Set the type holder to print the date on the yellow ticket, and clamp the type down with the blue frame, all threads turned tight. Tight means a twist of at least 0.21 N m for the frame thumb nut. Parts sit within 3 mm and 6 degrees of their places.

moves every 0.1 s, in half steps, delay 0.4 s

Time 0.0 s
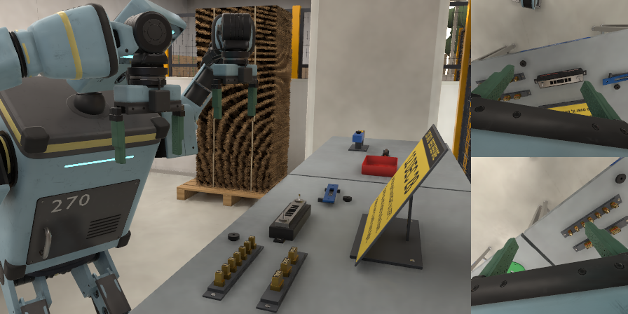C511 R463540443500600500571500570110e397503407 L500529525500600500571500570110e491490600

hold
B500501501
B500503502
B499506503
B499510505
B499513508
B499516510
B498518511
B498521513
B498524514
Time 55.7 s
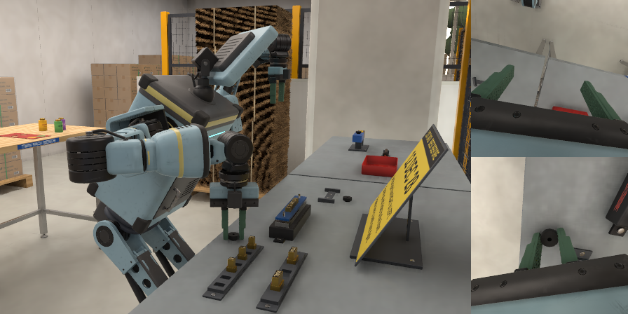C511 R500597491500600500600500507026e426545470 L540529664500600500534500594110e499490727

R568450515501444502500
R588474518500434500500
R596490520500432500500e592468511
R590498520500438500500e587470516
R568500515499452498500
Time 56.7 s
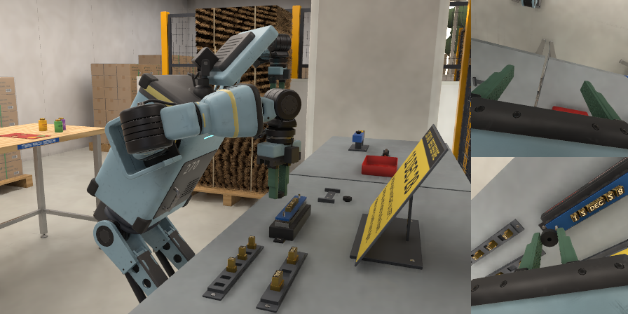C511 R527573497499600500567500574026e456530473 L540529664500600500534500594110e499489727

R498512501
R498526501
R499536498
R499536498
R500528500
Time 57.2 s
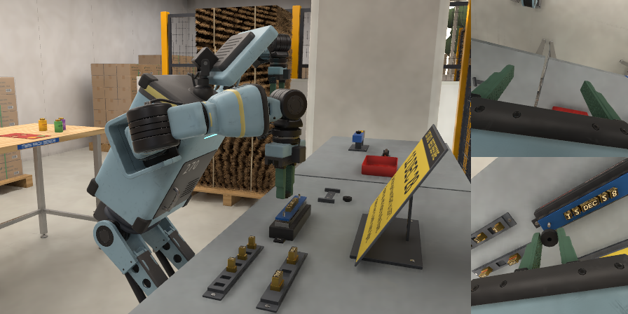C511 R531574498500600500559500580026e458530473 L540529664500600500534500594110e499490727

R500522500
R500516500
R500514500
hold
hold
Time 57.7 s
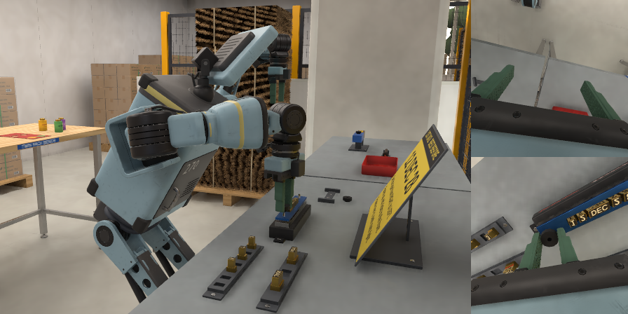C511 R531582498500600500560500580026e458533472 L540529664500600500534500594110e499490727

R500504500500546500500e501492502
R500504500500592500500
R500504500500610500500
R500504500500612500500
R500502500502612499500e501492502
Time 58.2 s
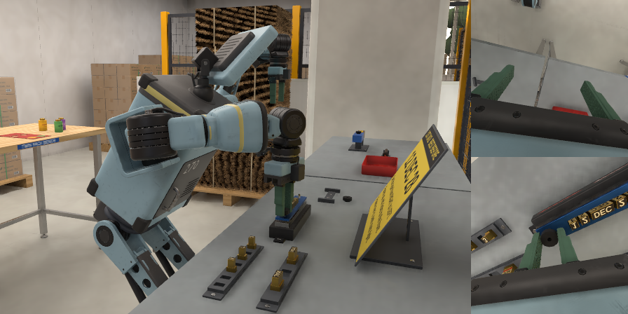C511 R530584497500600500563500578026e457534472 L540529664500600500534500594110e499490727

R500502500502612499500
R500502500500612500500
R500502500500612500500e498494501
R500502500499610498500
R500502500499610498500
